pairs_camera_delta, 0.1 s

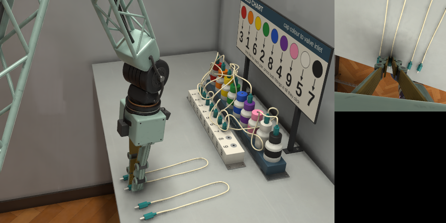R -90 197 1097, -11 87 48, 45 48 -75, 14. Base. Camera 1630, -1 -84 -54

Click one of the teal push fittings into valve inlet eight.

position x=+0 y=-5 z=-2 rotation rx=+0.0 ry=+0.1 rz=-0.2 grip=-7 | base forward=+0 left=+0 turn_left=+0.0
